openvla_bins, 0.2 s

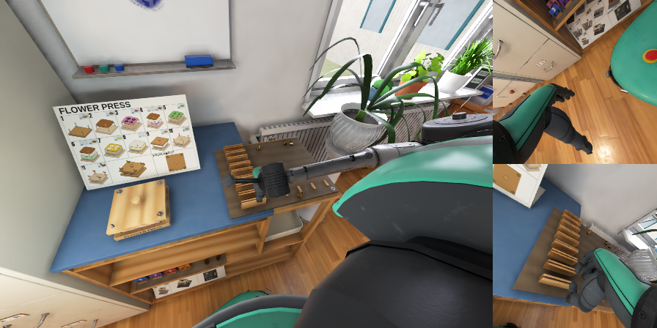R 38 94 588, -3 70 72, -4 -72 69, 11, tips 17 29 107, 17 65 108, 7 44 74, -9 40 66, -21 39 59. L -358 819 459, -1 92 39, 53 33 -78, 96, tips 15 12 123, 21 -106 124, 4 -106 125, -13 -107 122, -28 -104 102. Base. Head -33 43. Camera 1368, 3 -70 -72

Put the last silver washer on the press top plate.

165 124 137 128 141 142 29 128 128 128 128 128 128 128 128 128 128 128 128 128 128 128 128 128 128 128 128 128 255 128 128 128 128 128 128 128 128 128 128 128 128 128 128 128 128 128 128 128 128
